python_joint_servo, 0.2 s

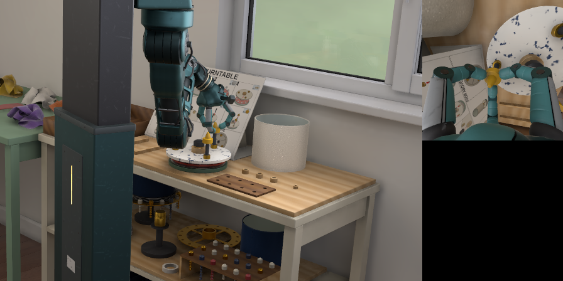R joints -49 28 108 -47 -104 -136, 452 273 897, 20 -2 -98, -92 34 -19, 26, tips 0 -21 136, 19 11 136, -18 10 136. Torso joints 594. Base. Camera -869 -1530 1449, 57 78 -25, 82 -57 6
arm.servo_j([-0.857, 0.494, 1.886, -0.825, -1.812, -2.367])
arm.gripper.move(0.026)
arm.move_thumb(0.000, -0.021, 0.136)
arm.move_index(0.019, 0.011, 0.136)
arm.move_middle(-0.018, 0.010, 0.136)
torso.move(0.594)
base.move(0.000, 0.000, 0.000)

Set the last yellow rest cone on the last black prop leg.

arm.servo_j([-0.856, 0.485, 1.880, -0.821, -1.801, -2.355])
arm.gripper.move(0.011)
arm.move_thumb(0.000, -0.007, 0.126)
arm.move_index(0.000, -0.002, 0.118)
arm.move_middle(0.000, -0.002, 0.122)
